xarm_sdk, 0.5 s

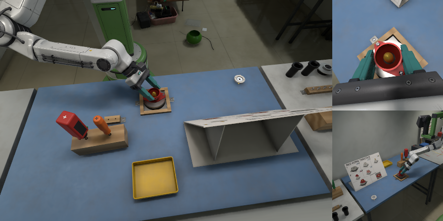R 674 227 69, 35 59 -73, 86 -51 0, 55. Base. Camera 1116 232 638, -52 6 -85, 12 99 -1
arm.set_servo_cartesian([674.0, 226.8, 69.2, 179.9, -43.0, 59.7])
arm.set_gripper_position(493)
base.move(0.0, 0.0, 0.0)

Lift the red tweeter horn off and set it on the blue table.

arm.set_servo_cartesian([673.3, 227.1, 98.1, 179.9, -43.0, 59.8])
arm.set_gripper_position(407)
